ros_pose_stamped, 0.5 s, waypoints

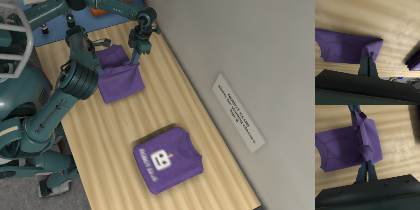R 361 33 129, 28 -16 -95, 6 -98 18, 6. L 514 41 129, -27 -18 -95, 7 -98 17, 3. Base. Camera 248 -642 1134, 25 40 -88, 93 -36 10
right_pose: {position: {x: 0.3610, y: 0.0329, z: 0.1287}, orientation: {x: 0.986, y: 0.040, z: 0.139, w: 0.084}}
right_gripper: {position: 0.0064}
left_pose: {position: {x: 0.5136, y: 0.0413, z: 0.1293}, orientation: {x: 0.986, y: 0.023, z: -0.139, w: 0.088}}
left_gripper: {position: 0.0027}
base: {forward: 0.0000, left: 0.0000, turn_left: 0.000}

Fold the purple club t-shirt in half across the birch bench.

right_pose: {position: {x: 0.3608, y: 0.0329, z: 0.1288}, orientation: {x: 0.986, y: 0.040, z: 0.139, w: 0.085}}
right_gripper: {position: 0.0054}
left_pose: {position: {x: 0.5132, y: 0.0416, z: 0.1293}, orientation: {x: 0.986, y: 0.023, z: -0.139, w: 0.089}}
left_gripper: {position: 0.0000}
base: {forward: -0.0023, left: 0.0215, turn_left: -0.001}
